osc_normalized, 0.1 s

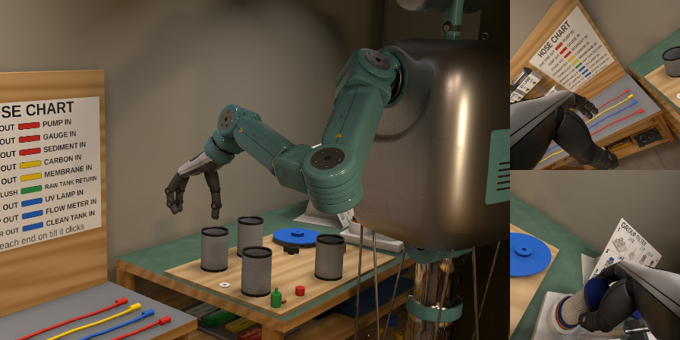R 537 -283 154, 1 -1 -100, 99 -13 1, 46, tips 14 17 124, 24 78 125, 6 77 125. L 246 500 279, 0 1 -100, -87 -50 0, 77, tips 15 -1 124, 24 -93 126, 7 -93 126. Base. Camera -934 1183 658, 80 -56 -21, -57 -82 3

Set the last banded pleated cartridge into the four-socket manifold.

[-0.001, -0.002, 0.003, 0.000, 0.000, 0.000, 0.35, 0.000, -0.028, 0.006, 0.000, 0.016, 0.004, 0.000, 0.016, 0.004, 0.000, 0.000, 0.000, 0.000, 0.000, 0.000, -0.60, 0.000, 0.000, 0.000, 0.000, 0.000, 0.000, 0.000, 0.000, 0.000, 0.000, 0.000, 0.000]
